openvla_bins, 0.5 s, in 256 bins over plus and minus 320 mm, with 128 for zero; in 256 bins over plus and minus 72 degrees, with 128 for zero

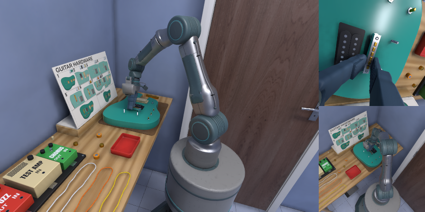R -173 7 1035, -17 97 20, -21 16 -97, 15. Base. Camera 575, 9 -88 -47

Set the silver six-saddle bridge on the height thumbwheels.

129 122 125 128 128 128 47 128 128 128
